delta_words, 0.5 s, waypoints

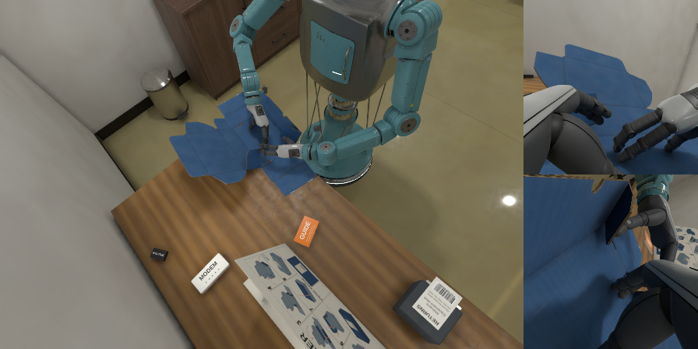R -153 946 691, -34 91 -24, 54 -2 -84, 96, tips 15 -12 123, 21 107 124, 4 106 125. L -78 912 624, -54 46 71, 84 28 46, 93, tips 16 4 125, 21 -104 125, 4 -105 126. Base. Camera 960, -12 88 46, 99 14 0

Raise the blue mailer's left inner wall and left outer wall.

R right 2 down 9 tipnear 1 tipright 1 close 7t511513503i501506497m500500501 L right 41 up 2 near 89 tipnear 5 cw 2 tipright 3 close 29t499489500i500517501m500519500 B500500500
